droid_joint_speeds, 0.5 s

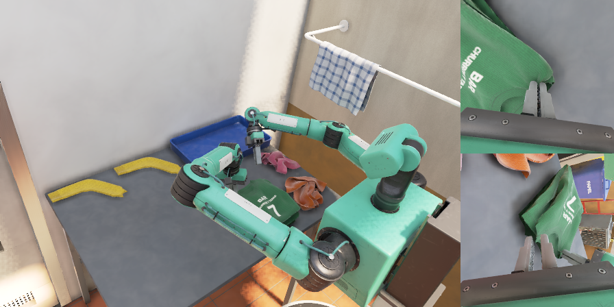R joints 83 23 -82 57 -52 110 -18, 628 -119 110, -66 38 -64, -56 32 76, 12. L joints 109 24 -118 95 -61 68 1, 565 74 72, -18 -11 -98, 83 52 -21, 2. Torso joints 535. Base. Camera -153 866 1100, 55 -57 -61, -67 -74 9

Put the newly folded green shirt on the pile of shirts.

[0.00, 0.00, 0.00, 0.00, 0.00, 0.00, 0.00, 0.89, -0.03, 0.02, 0.06, -0.06, 0.11, 0.07, -0.08, 1.00, 0.000, 0.000, 0.000, 0.000]
